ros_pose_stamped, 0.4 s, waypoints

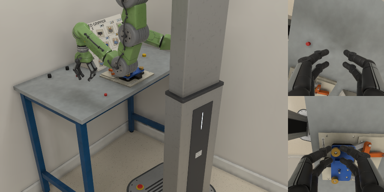R 377 23 71, 0 0 -100, 96 26 0, 20, tips 18 -18 147, 18 18 146, -18 18 147, -18 -17 147. L 423 269 91, 1 0 -100, 81 59 0, 36, tips 18 26 146, 18 -26 147, -18 -27 147, -18 27 147. Base. Camera -922 957 776, 68 -55 -48, -63 -77 -1
right_pose: {position: {x: 0.3771, y: 0.0232, z: 0.0708}, orientation: {x: 0.607, y: 0.795, z: 0.000, w: 0.002}}
right_gripper: {position: 0.0196}
right_thumb: {thumb_x: 0.0184, thumb_y: -0.0178, thumb_z: 0.1466}
right_index: {index_x: 0.0184, index_y: 0.0178, index_z: 0.1465}
right_middle: {middle_x: -0.0184, middle_y: 0.0178, middle_z: 0.1467}
right_ring: {ring_x: -0.0184, ring_y: -0.0169, ring_z: 0.1468}
left_pose: {position: {x: 0.4227, y: 0.2692, z: 0.0912}, orientation: {x: 0.454, y: 0.891, z: 0.000, w: 0.003}}
left_gripper: {position: 0.0365}
left_thumb: {thumb_x: 0.0185, thumb_y: 0.0264, thumb_z: 0.1464}
left_index: {index_x: 0.0184, index_y: -0.0261, index_z: 0.1470}
left_middle: {middle_x: -0.0184, middle_y: -0.0265, middle_z: 0.1467}
left_ring: {ring_x: -0.0184, ring_y: 0.0268, ring_z: 0.1465}
base: {forward: 0.0000, left: 0.0000, turn_left: 0.000}

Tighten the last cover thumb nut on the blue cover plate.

right_pose: {position: {x: 0.3769, y: 0.0227, z: 0.0716}, orientation: {x: 0.192, y: 0.981, z: 0.000, w: 0.001}}
right_gripper: {position: 0.0176}
right_thumb: {thumb_x: 0.0186, thumb_y: -0.0163, thumb_z: 0.1469}
right_index: {index_x: 0.0184, index_y: 0.0168, index_z: 0.1467}
right_middle: {middle_x: -0.0184, middle_y: 0.0167, middle_z: 0.1469}
right_ring: {ring_x: -0.0184, ring_y: -0.0176, ring_z: 0.1469}
left_pose: {position: {x: 0.4230, y: 0.2689, z: 0.0914}, orientation: {x: 0.454, y: 0.891, z: 0.000, w: 0.003}}
left_thumb: {thumb_x: 0.0185, thumb_y: 0.0271, thumb_z: 0.1464}
left_index: {index_x: 0.0184, index_y: -0.0259, index_z: 0.1470}
left_middle: {middle_x: -0.0184, middle_y: -0.0267, middle_z: 0.1469}
left_ring: {ring_x: -0.0184, ring_y: 0.0266, ring_z: 0.1465}
base: {forward: -0.0002, left: 0.0000, turn_left: 0.000}
